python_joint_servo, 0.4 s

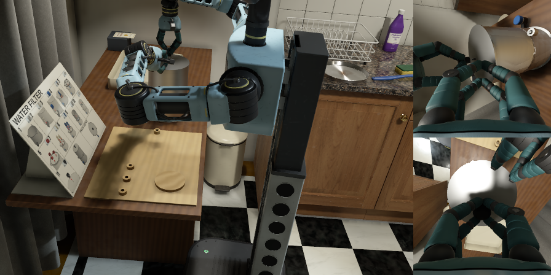R joints 129 82 -110 120 -76 103 -162, 376 -344 1089, 0 0 -100, 93 36 0, 0, tips 20 -6 130, 19 9 131, -19 9 130, -19 -11 130. L joints 79 4 -83 86 -75 38 149, 389 -262 1066, -14 -87 -47, 7 47 -88, 0, tips 19 4 130, 19 -5 131, -19 -4 131, -19 5 131. Torso joints 713. Base. Camera 55 1160 1681, 8 -84 -54, -99 -14 7
right.servo_j([2.247, 1.433, -1.920, 2.093, -1.330, 1.802, -2.835])
right.gripper.move(0.000)
right.move_thumb(0.020, -0.006, 0.130)
right.move_index(0.019, 0.009, 0.131)
right.move_middle(-0.019, 0.009, 0.130)
right.move_ring(-0.019, -0.011, 0.130)
left.servo_j([1.371, 0.069, -1.453, 1.498, -1.304, 0.655, 2.598])
left.gripper.move(0.000)
left.move_thumb(0.019, 0.004, 0.130)
left.move_index(0.019, -0.005, 0.131)
left.move_middle(-0.019, -0.004, 0.131)
left.move_ring(-0.019, 0.005, 0.131)
torso.move(0.713)
base.move(0.000, 0.000, 0.000)

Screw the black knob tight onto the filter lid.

right.servo_j([2.216, 1.450, -1.934, 2.114, -1.361, 1.767, -2.869])
right.move_thumb(0.019, -0.003, 0.129)
right.move_index(0.019, 0.003, 0.129)
right.move_middle(-0.019, 0.005, 0.129)
right.move_ring(-0.019, -0.006, 0.129)
left.move_thumb(0.019, -0.024, 0.110)
left.move_index(0.019, 0.035, 0.095)
left.move_middle(-0.019, 0.037, 0.094)
left.move_ring(-0.019, -0.036, 0.094)
